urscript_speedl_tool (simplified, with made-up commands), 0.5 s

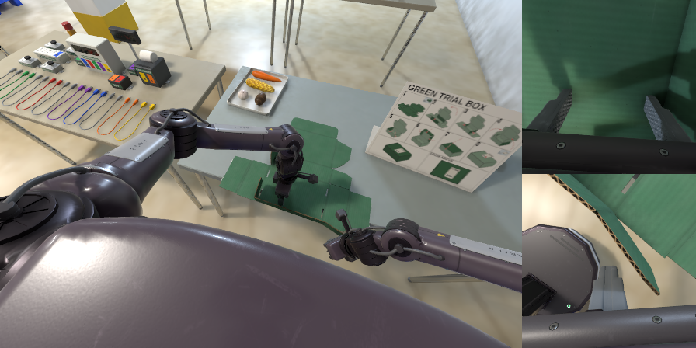R 241 689 126, -8 97 22, 91 -2 40, 0. L 92 693 317, 4 100 -1, -35 0 -94, 85. Base. Camera 1509, 0 87 50, 100 0 0

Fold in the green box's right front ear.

right: speedl(in_tool([0.005, -0.001, 0.002, 0.00, 0.00, 0.00]), a=5)
right: rq_move(255)
left: speedl(in_tool([0.000, 0.000, 0.000, 0.00, 0.00, 0.00]), a=5)
left: rq_move(58)
set_base([0.000, 0.000, 0.000])
